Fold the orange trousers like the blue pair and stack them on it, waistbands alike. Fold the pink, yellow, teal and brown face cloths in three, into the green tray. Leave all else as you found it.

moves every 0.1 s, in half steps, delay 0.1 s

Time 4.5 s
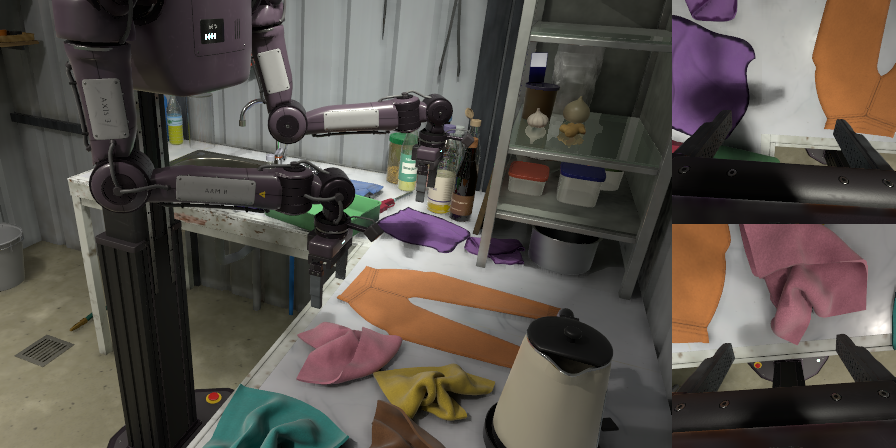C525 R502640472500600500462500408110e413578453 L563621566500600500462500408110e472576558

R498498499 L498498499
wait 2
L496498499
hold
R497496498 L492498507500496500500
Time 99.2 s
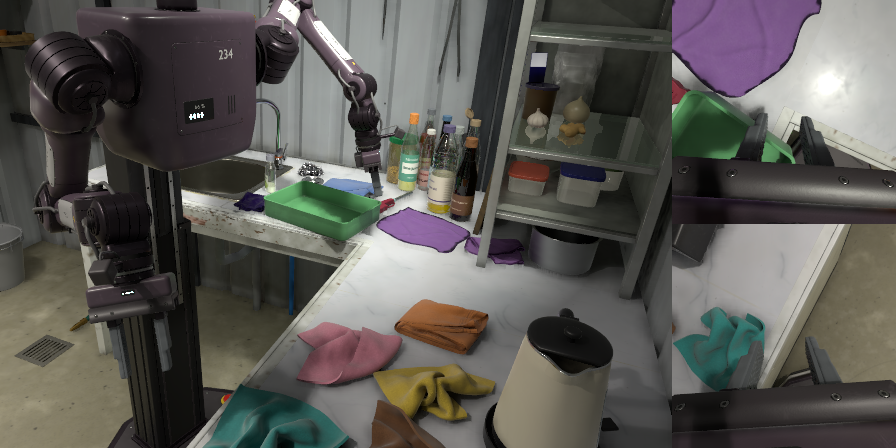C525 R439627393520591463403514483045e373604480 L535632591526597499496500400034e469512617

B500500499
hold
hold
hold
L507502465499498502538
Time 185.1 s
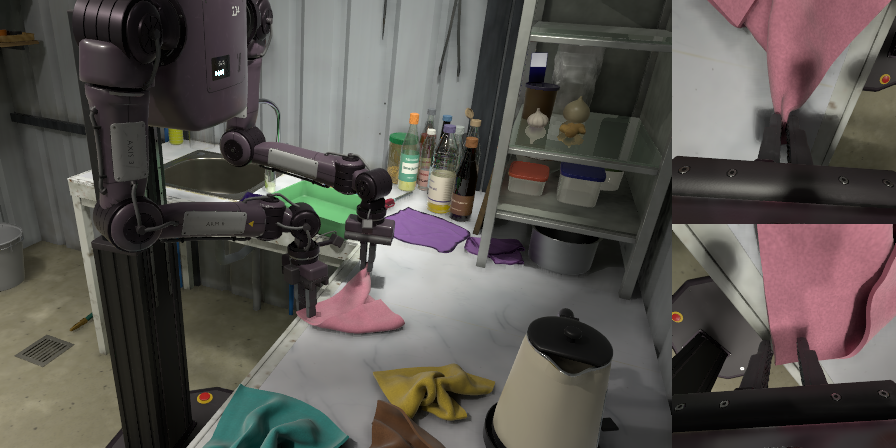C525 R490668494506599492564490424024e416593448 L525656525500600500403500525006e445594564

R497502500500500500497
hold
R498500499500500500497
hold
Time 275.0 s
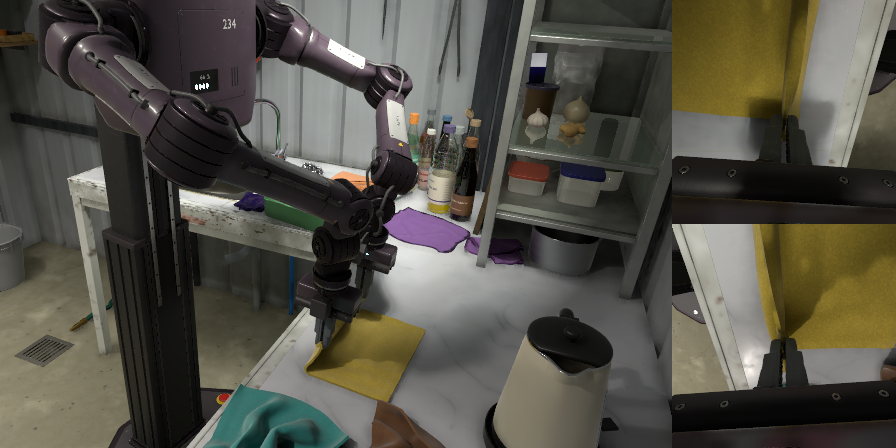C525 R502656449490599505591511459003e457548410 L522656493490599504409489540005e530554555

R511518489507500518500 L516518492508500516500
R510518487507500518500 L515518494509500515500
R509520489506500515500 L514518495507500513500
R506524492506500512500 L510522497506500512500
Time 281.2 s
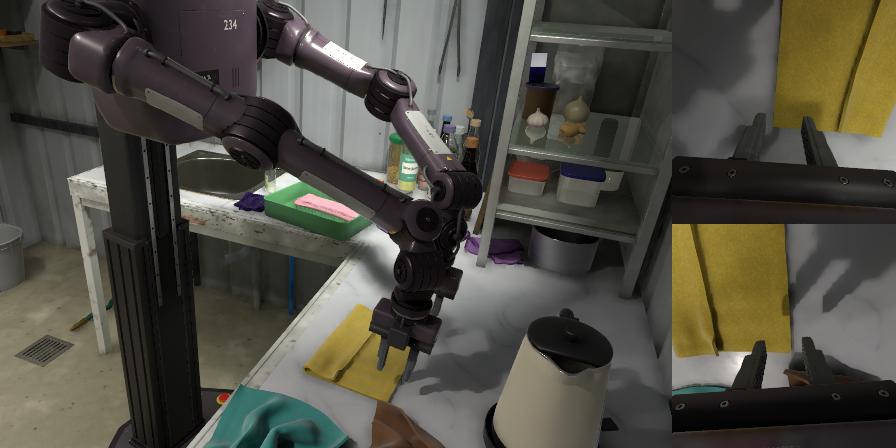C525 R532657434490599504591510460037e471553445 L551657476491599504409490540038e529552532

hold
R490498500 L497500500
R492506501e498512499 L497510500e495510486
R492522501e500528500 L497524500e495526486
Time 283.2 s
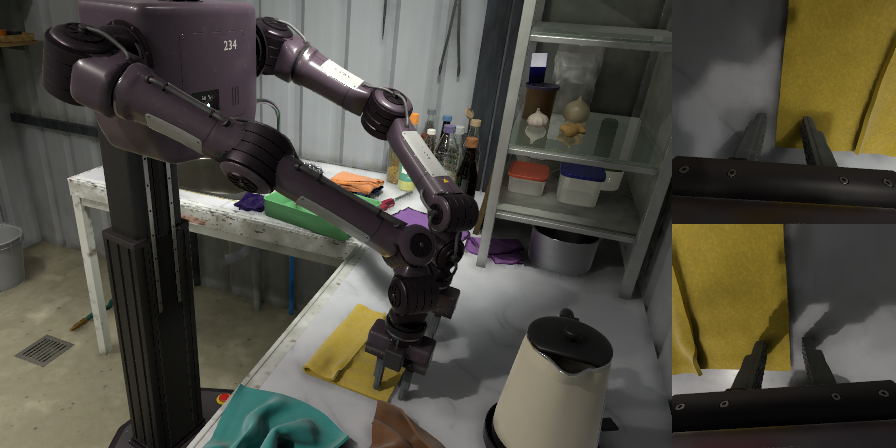C525 R532668434491600504591510460037e470563444 L551668476490599504409490540037e528562530

R490498500 L494502501
Re499498494 L494502501500500500500
R492498501502500501497e500500500 L493500502500500500497
hold
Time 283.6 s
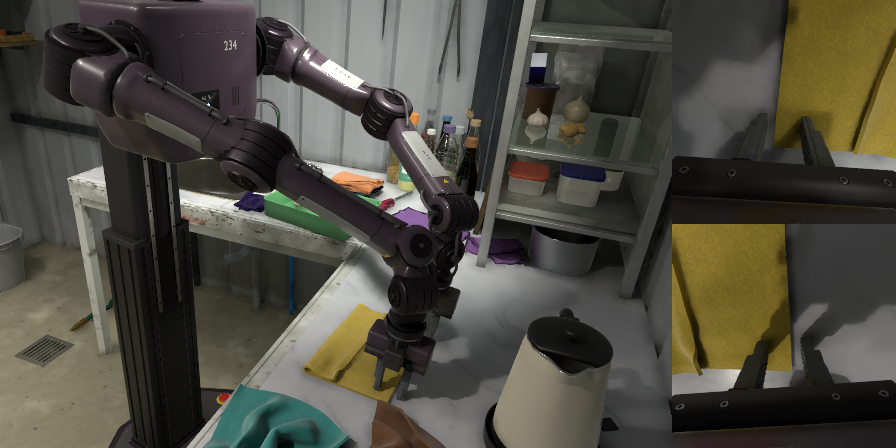C525 R531668434491599505591510460031e470561442 L551668476491599504409490540031e528562530

R492498501500500500497 L494500501500500500497
hold
R493498499500500500497 L496500502502500501497
hold
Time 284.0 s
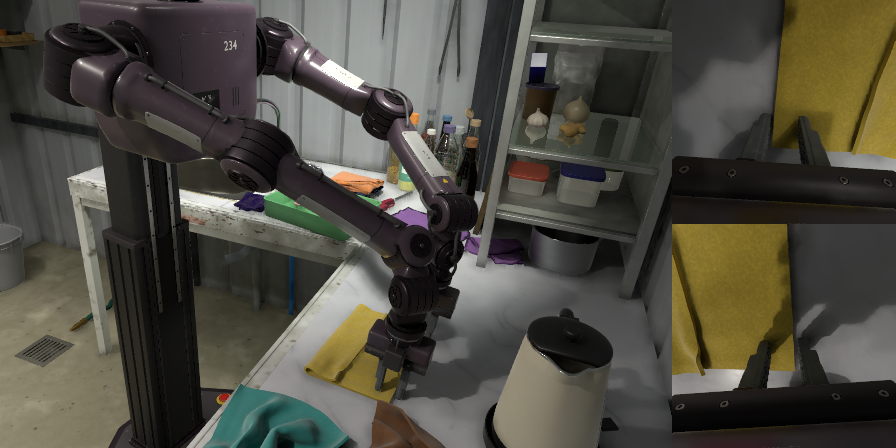C525 R531668434490599504591511460025e470561443 L551668476490599504409490540026e528562530

R494498501500500500497 L497500500500500500497
hold
R493498502501500498497 L497500500500500500497
hold
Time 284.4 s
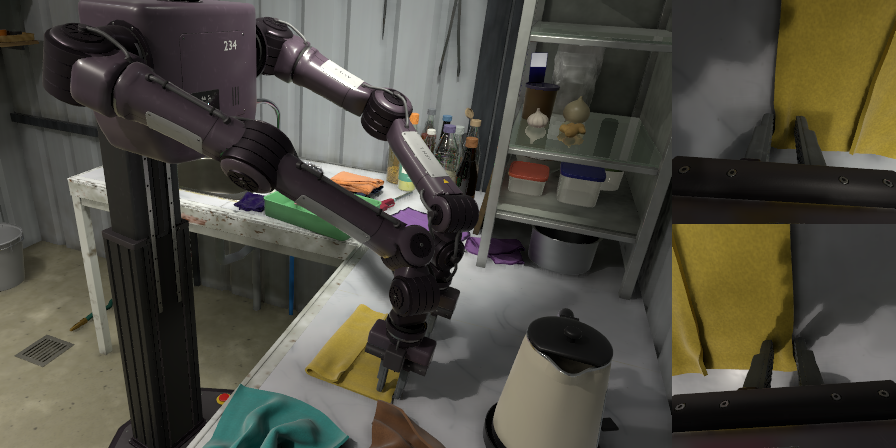C525 R531668434490599505591511460019e470561443 L551668476490599504409489540020e528562530

R493498499500500500497 L497500500500500500497
hold
R493498499498500499497 L496500502501500498497
hold
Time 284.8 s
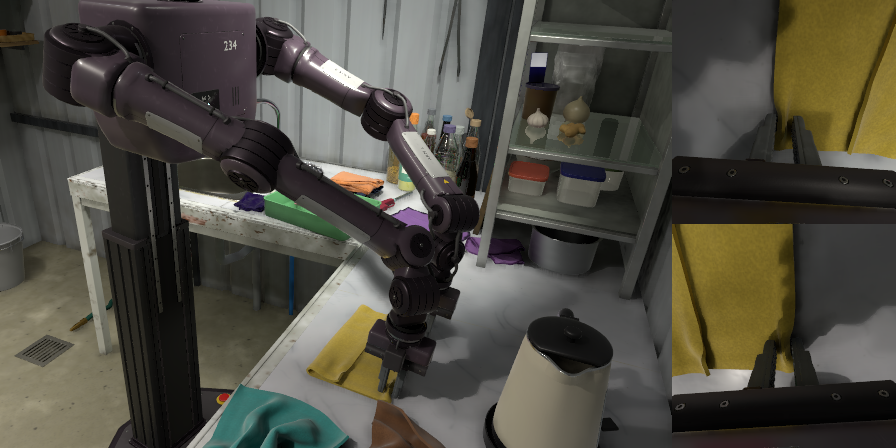C525 R531668434490599504591511460013e470561443 L551668476490599505409489540014e528562530

R493498499500500500497 L497500500498500499497
hold
R494498501501500498497 L497500500500500500497
hold
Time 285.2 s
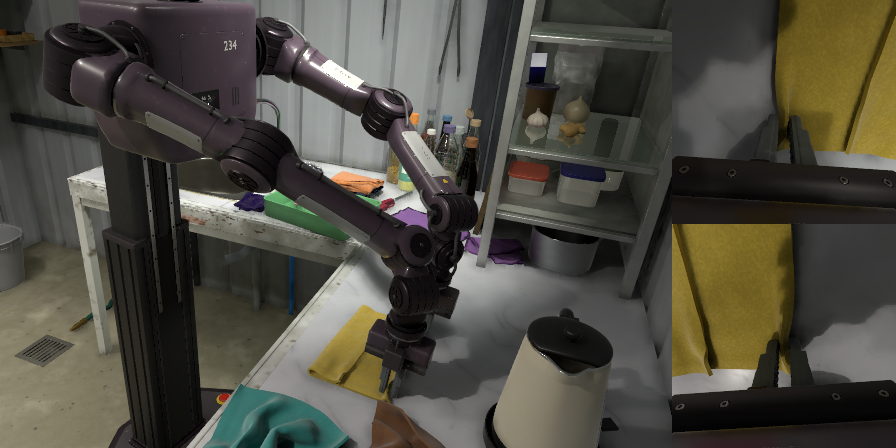C525 R531668434490599505591511460007e470561443 L550668476490599504409489540008e528562530

R493498499498500499497 L497500500500500500497
hold
R493498499500500500500
hold
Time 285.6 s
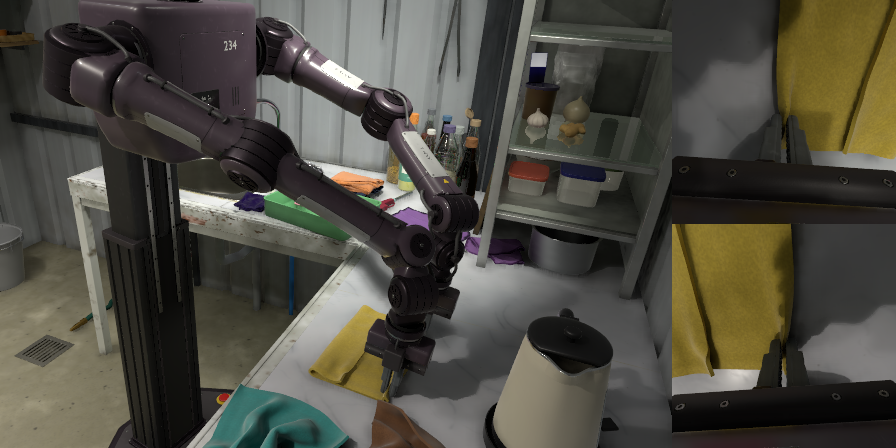C525 R531668434490599505591511460004e470561442 L550668476490599504409489540005e528562530

R492498501 L496500502
R490498503500500500507 L493500502501500498507
R489498501
R489498501 L493500502
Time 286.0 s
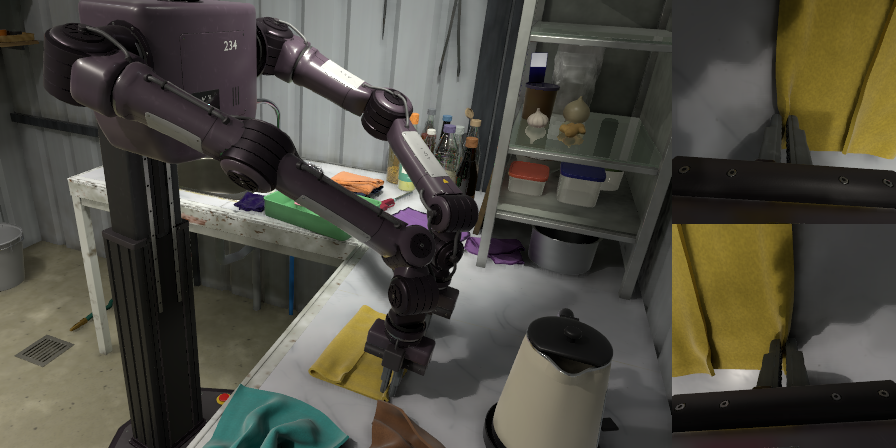C525 R531668434490599505591511460004e471561442 L550668476490599505409489540005e528562530

R489498501 L492500504500500500507
R489498501
R489498501500500497507 L493500502
R489498501 L493500502
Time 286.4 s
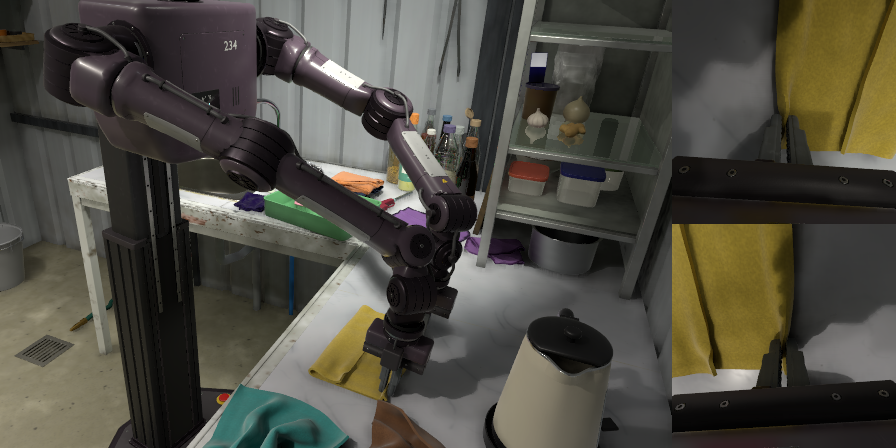C525 R530668435491599504591510460005e471559439 L549668477490599505409489540006e528562531

R489498501500500500500 L493498502
R489496501 L492498504
R489496501
R490498500 L493500502
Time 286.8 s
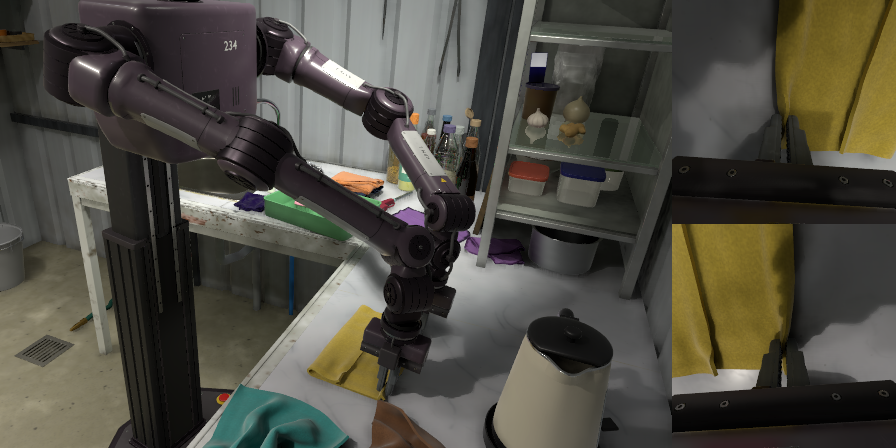C525 R529668435491599504591510460005e470558437 L549668477490599505409489540006e528562532

R489498501
L493498502
R492498501 L493498502
R490498503
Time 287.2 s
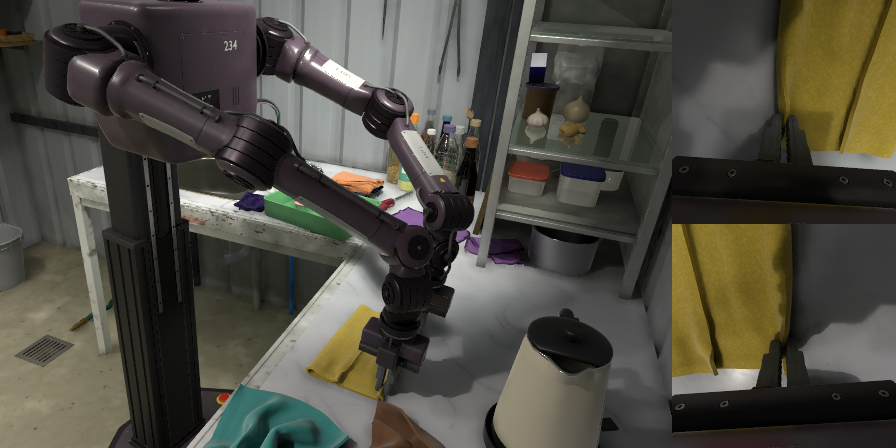C525 R529668435491599504591510460005e470558436 L548668477490599505409489540005e529562533

L494498501
R492496501
hold
R493498499
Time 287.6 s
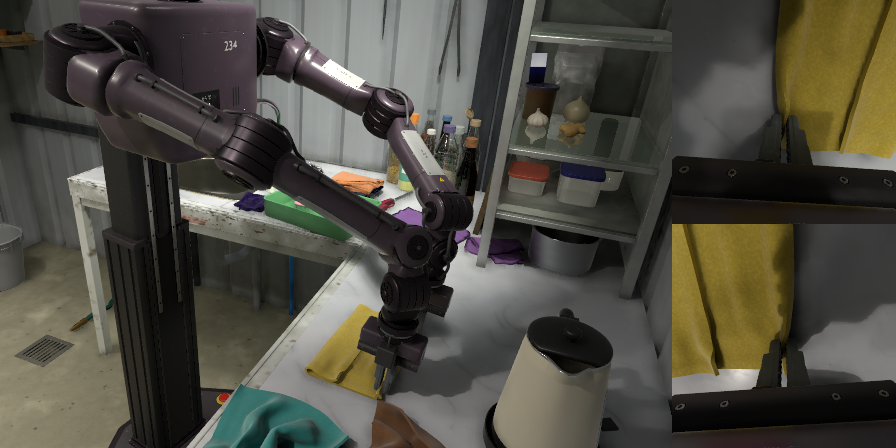C525 R528668436491599504591510460005e470557434 L548668478490599505409489540005e529562533

hold
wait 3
R491496498
L496500502
R494498498
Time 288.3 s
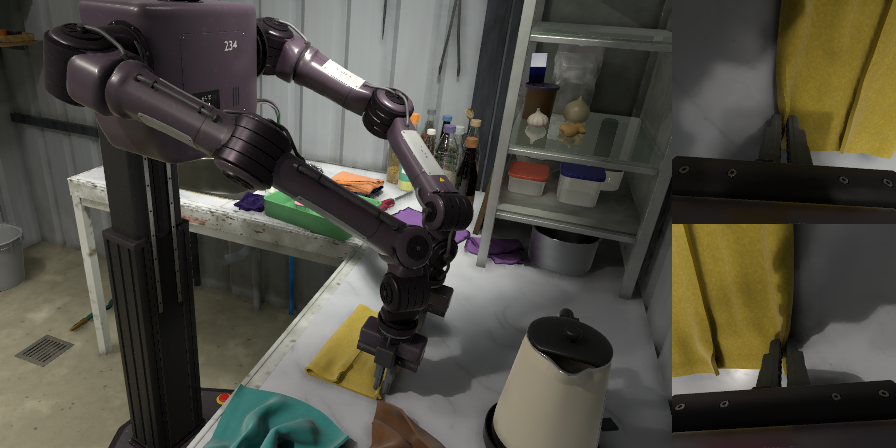C525 R528668435491599504591510460005e470557433 L548668478490599505409489540005e529562533

hold
hold
R487484500500500497490 L496482502498500496490
R480468503498500493500e486474436 L490466503496500492500
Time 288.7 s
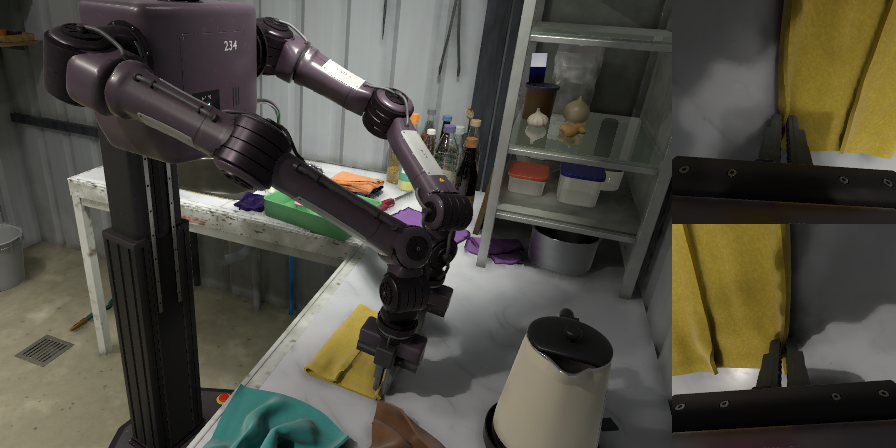C525 R528668435491599504591510460005e470555431 L547668478491599505409490540005e529562535

R475454506494500488500e472474418 L481454508494500488500
R469448511492500484500e465474417 L470450512494500485500
R462448516492500481500 L464452517492500481500
R453458522492500481500 L456460521492500478500
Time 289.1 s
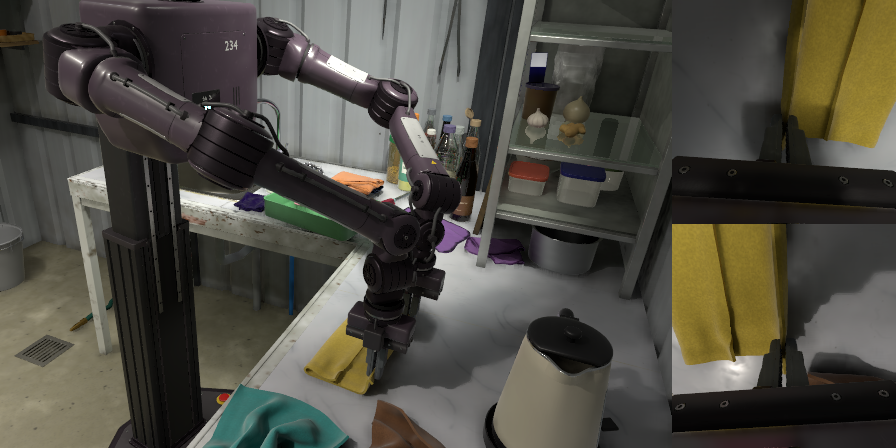C525 R522658437501600500591499459004e461548411 L543658479501600500408501540004e532557548

R446474524490500480500 L449474524492500478500
R445488526490500477500 L448488525492500478500
R452502523492500478500 L456502521490500480500
R461512518493500482500 L463510515492500484500
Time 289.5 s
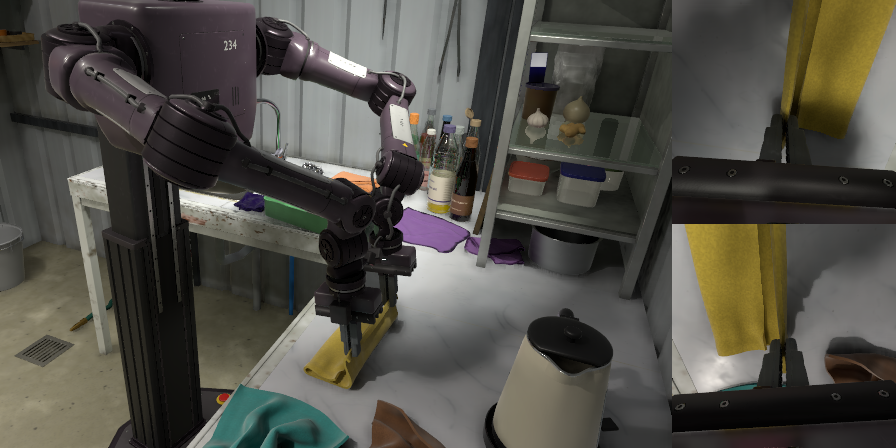C525 R511653442518598492590481460004e453547402 L532653485518598493410519539004e532557559

R466516514494500485500 L469514514494500485500e495508509
R470514512493500487500 L472516514494500485500
R470520512493500487500 L473520512494502485500
R470526512494500485500e496516502 L473526512494500485500
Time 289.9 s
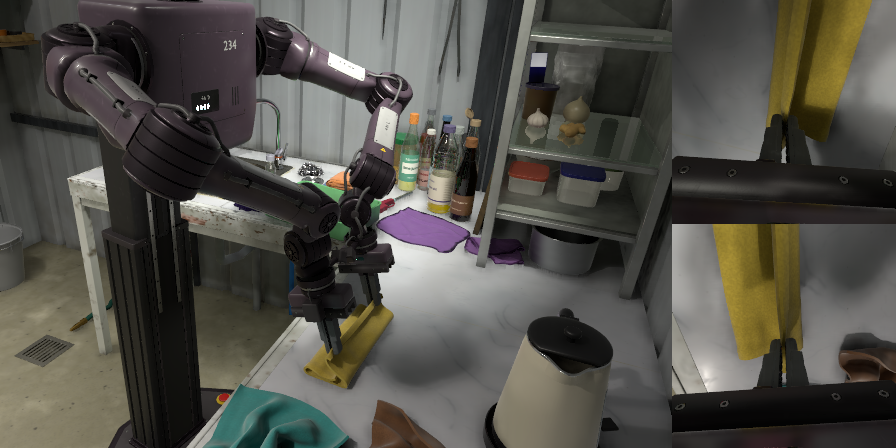C525 R505656446529595488587469461004e451550400 L526657488528595488413531538004e531560561

R471528511494500485500 L473528512492500484500
R477526510494500485500 L476526512494500485500
R485514506 L487514507496500492500
R493504502
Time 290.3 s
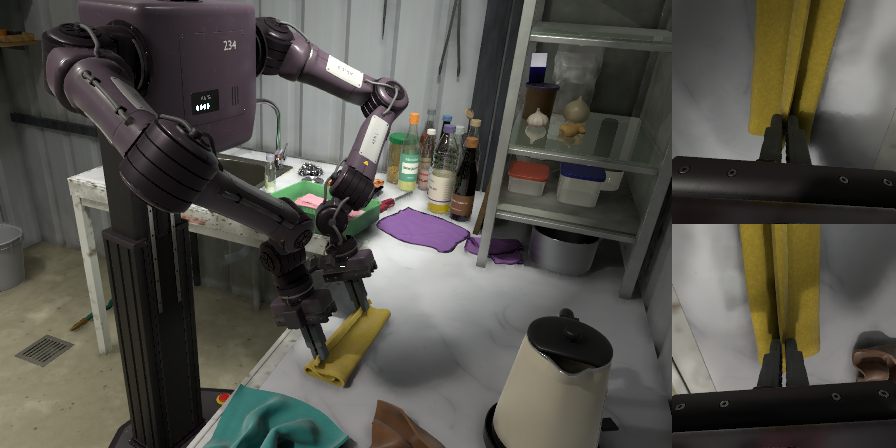C525 R499662448538591484583458463004e450553401 L521663490538591484417541537004e529563563

R498500499498500499500 L500498500
hold
hold
hold
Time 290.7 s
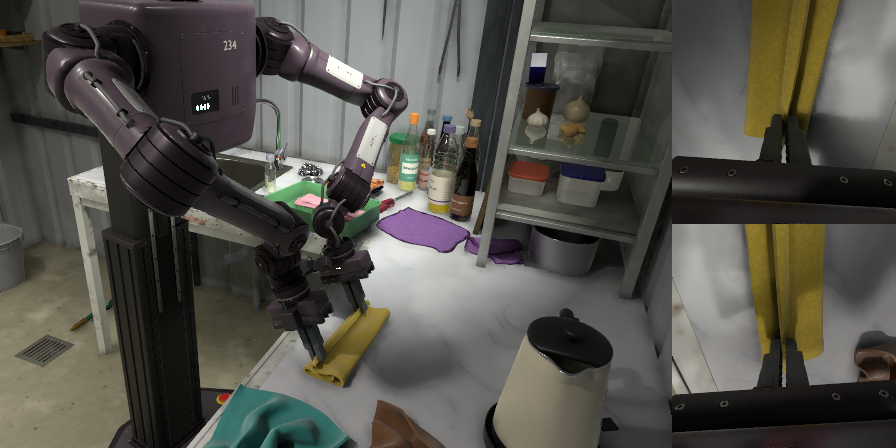C525 R499663448539591483583458463004e450554401 L521663490538591483417542537004e529563563

hold
hold
R502500501 L499500502
hold
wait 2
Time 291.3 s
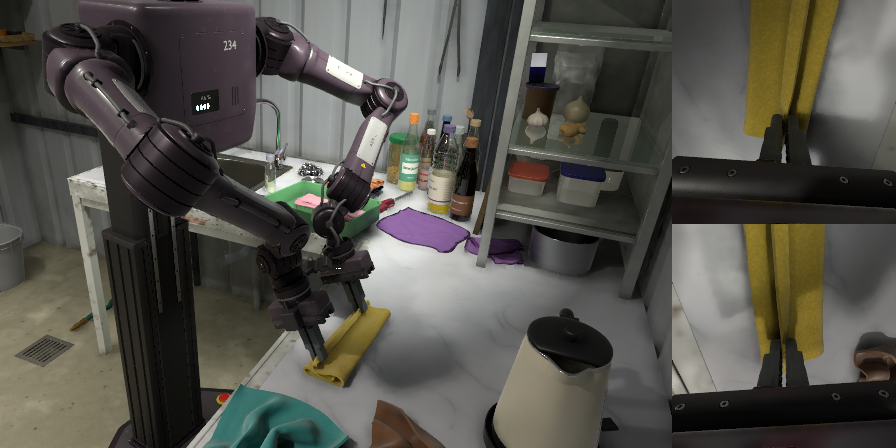C525 R500663448539591483583458463004e450554401 L521663490538591483417542537004e529563563

R498498499500500500516 L498498499500500497516
hold
hold
L499498502500500500500
hold
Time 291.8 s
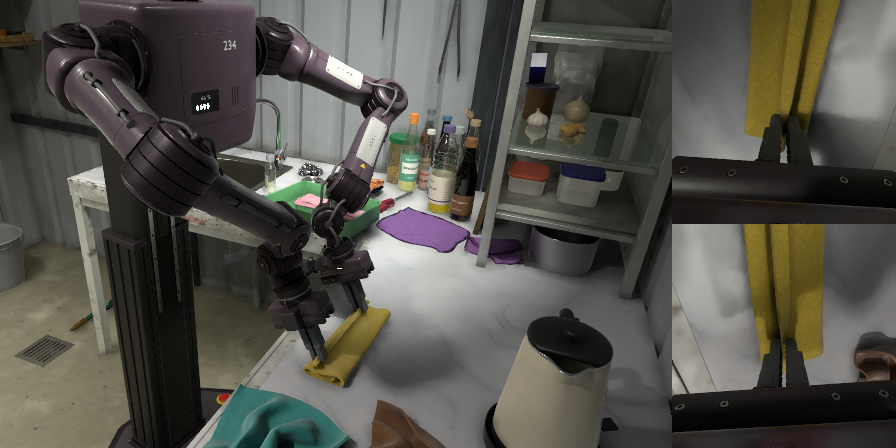C525 R500663448538591483583458463014e450554401 L521663490539591483417542537019e529563563

hold
hold
hold
R492498504504500508500 L493500502504500508500
R488498506508500516500 L486498505507500518500
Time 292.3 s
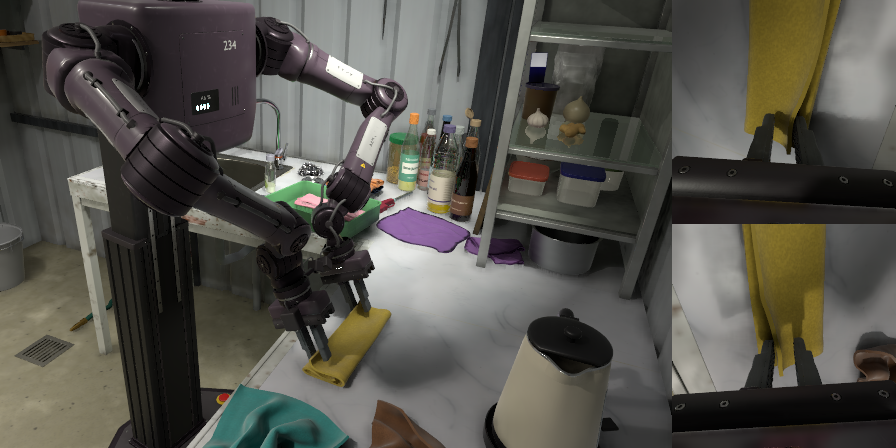C525 R499663448538591483583459463020e450554401 L521663490538591484417541537020e529563563

R486498505510500520500 L485496506510500520500
R485498506510500520500 L487498507510500520500
R484498508510500520500 L484500508510500520500
R478500508508500519500 L480500510510500520500
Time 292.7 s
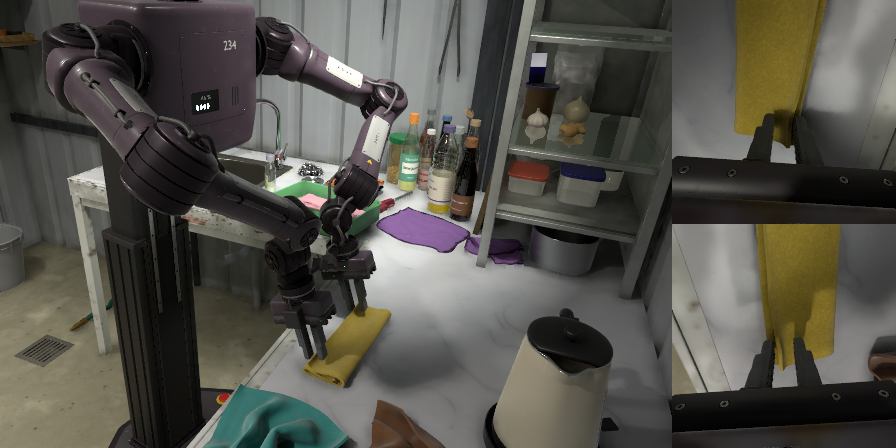C525 R497663450524597490588475461020e450553401 L518663492523597490412525539020e529563562

R477500510508500519500 L478498508508500519500
R478498508507500518500 L480498510508500516500
R485490506504500511500e508490503 L487490507505500509500
R492484504504500505500 L492482504504500505500
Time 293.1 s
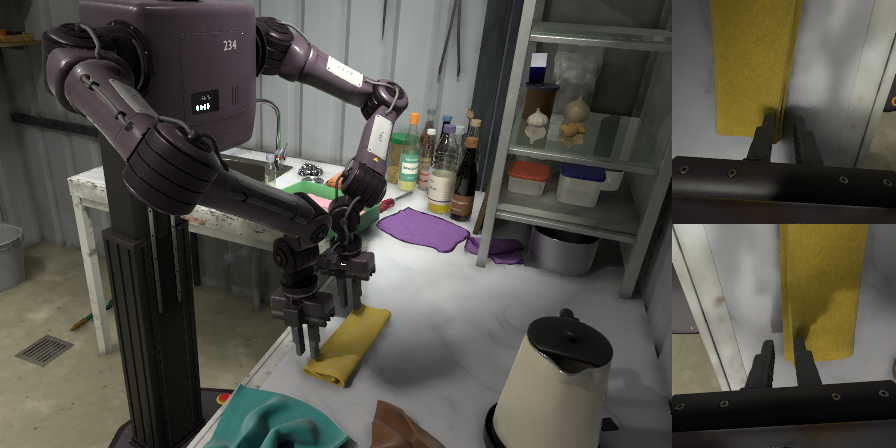C525 R493662451510599496591489459020e451553401 L514663494510599496409511540020e529563561

R493480502 L496480502
R494480501 L496480502
R497486500499500502500 L496486502
hold
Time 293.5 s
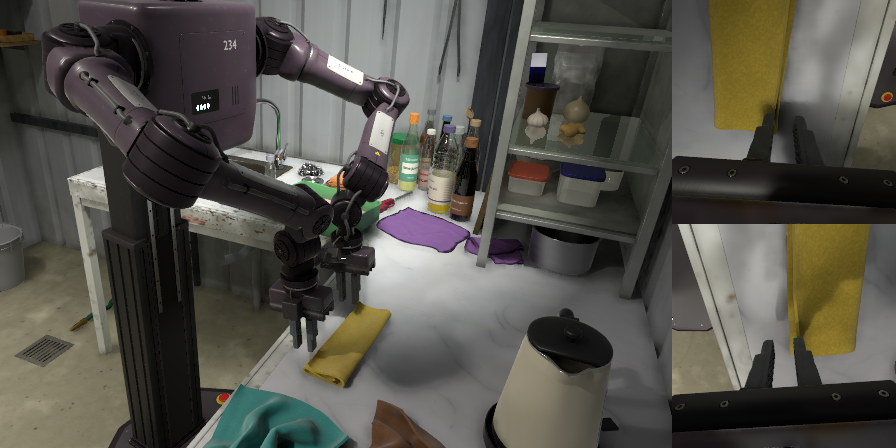C525 R492658452509600497591491459020e451551401 L514659494509600497409509540020e530561562

hold
hold
R500500497501486498524 L501498498499514502524e504490501
R502498494502472497500 L504498501497530500500
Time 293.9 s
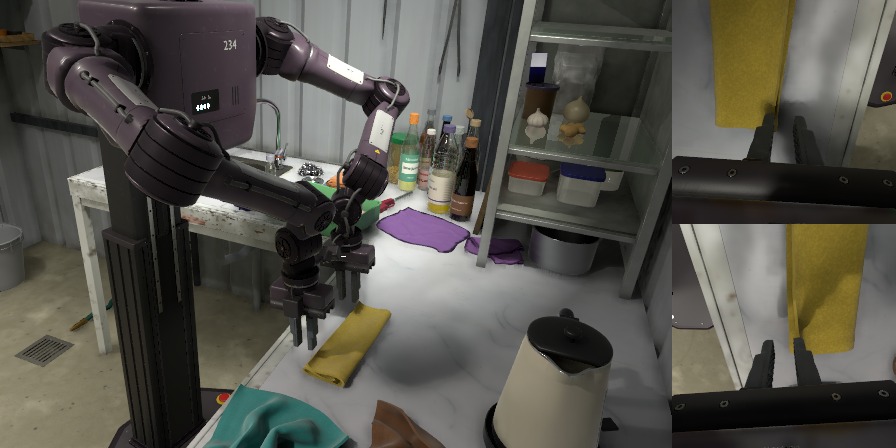C525 R492658452508600497592491461020e451550401 L514658494508600496410509542020e530560562

R502496491501466496500 L509496502497534498500
R503496492501466496500 L508496503498534499500
R505496494502468497500 L506496502497536500500
R503498492501468498500 L509498502496536499500
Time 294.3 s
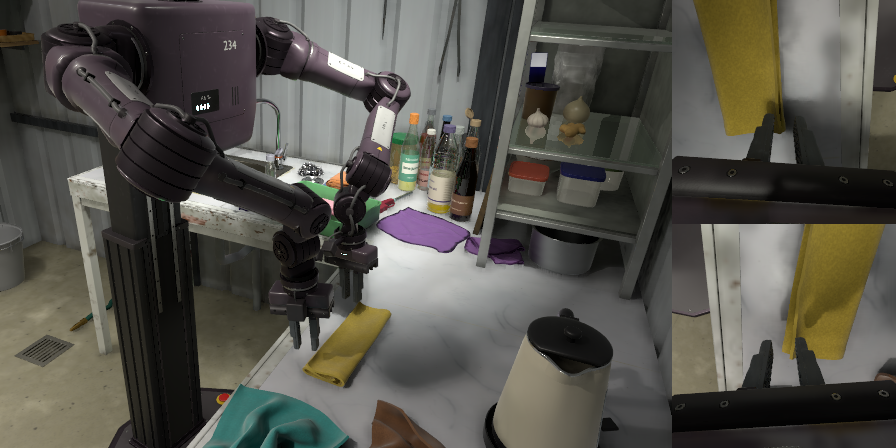C525 R493658450511599500598489485038e450547398 L516658495507599493424510564034e531558566

R503498492500468497500 L507498501497534498500
R502496494501468496500e499480494 L506496502497534498500
R501498493502468497500 L506496502497534500500
R503496492501468496500 L506498502497534500500
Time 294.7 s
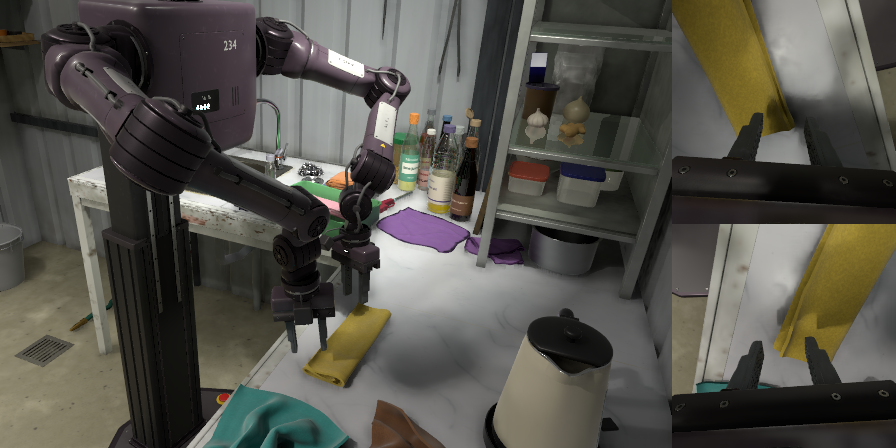C525 R494657449513599504599487510044e449544397 L518658495506599488444513582044e531556569

R502496494501468496500 L509498502497534498500
R502498494500466497500 L509496502497534498500e504484505
R502498491501466498500 L506496502496534499500
R502496494502468497500e491498493 L506496502497534500500
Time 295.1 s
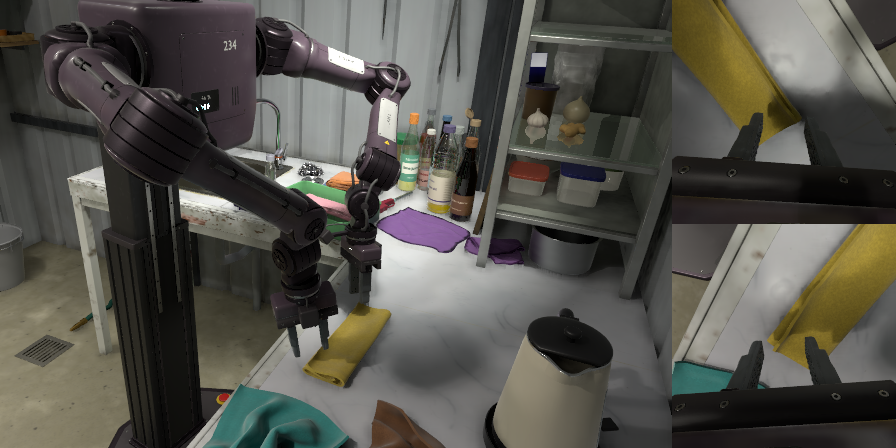C525 R495657447513599508592485535044e449541396 L520657495503599485467515593044e531553571

R501496493501468496500e485510491 L506498502498534499500
R501498493501468496500 L506498502497534498500
R502498491502468497500e491502493 L505496504496534499500
R503496492501468498500e489510494 L506496502496534499500
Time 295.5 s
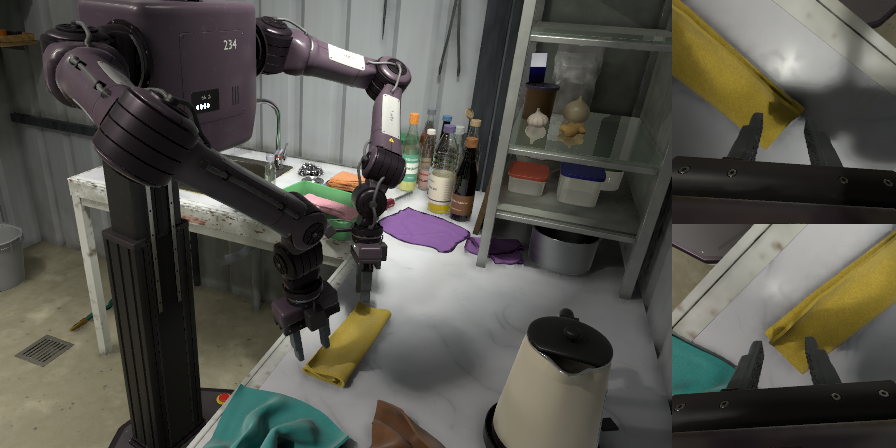C525 R496657445513598512580482557044e446542394 L522657496499598482493518598044e531551573

R502496494500468497500e494502495 L506496502498534499500
R501498493501468496500 L508496503498534499500
R501498493501468496500 L506498505498534499500
R501496493501468498500e500498500 L506496502496534499500
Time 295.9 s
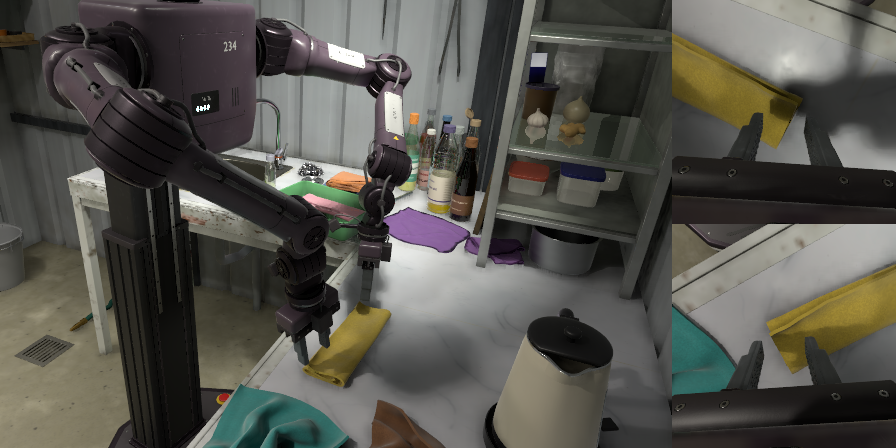C525 R497656444512598516563480575044e445541393 L523657497495598481520519596044e531549573

R502496494501468498500e494508498 L506496502496534499500
R503500492501470496500 L509500502498532499500
R513512490501482498500 L516512495498520499500
R524522486500494500500 L521522489
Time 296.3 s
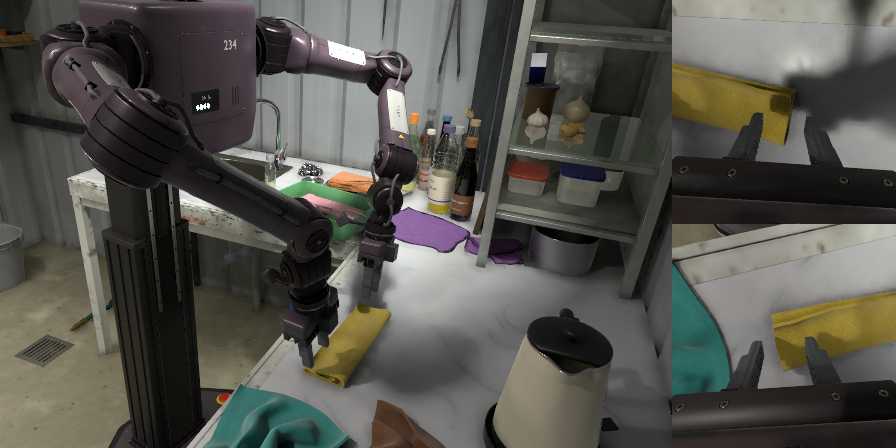C525 R498657442510598519544478587044e445542394 L526657497491598481543521588044e532548572

R515516491 L516516492
R502504497
hold
hold
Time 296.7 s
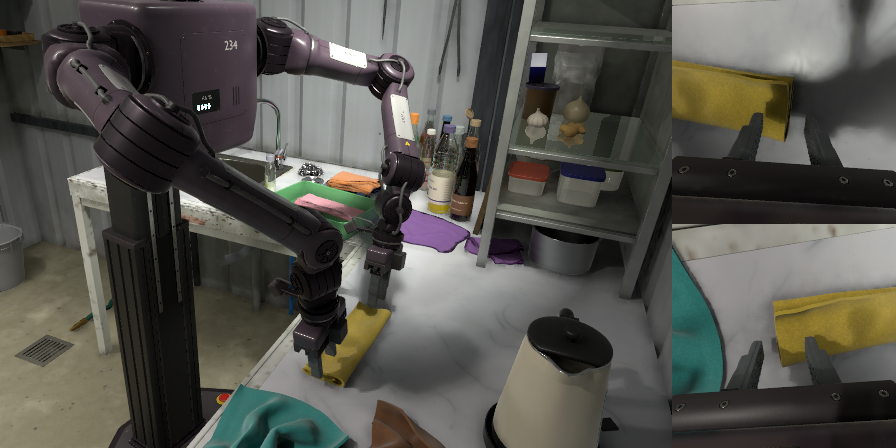C525 R501659441509598520543478588044e446544395 L529660495490598481543522587044e532549570

hold
R500500500
L500500497
hold
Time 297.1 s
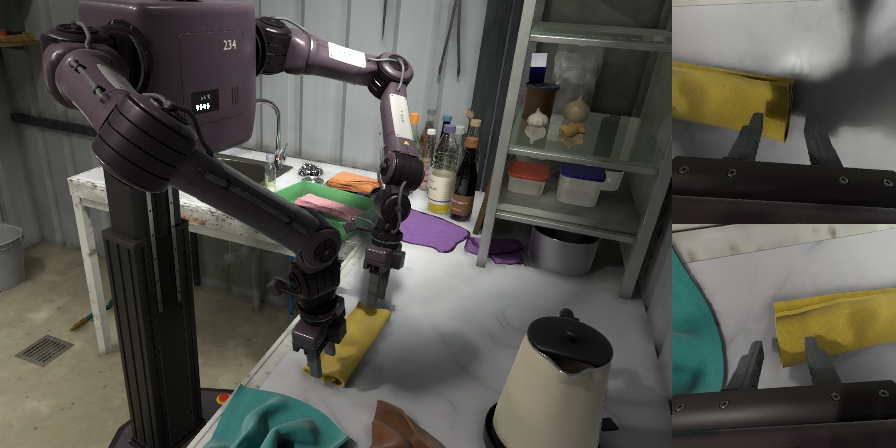C525 R501659441509598519543478587044e446544395 L529660495491598481543522588044e532549570

hold
hold
R496508502 L497510500
R498520503 L496520499
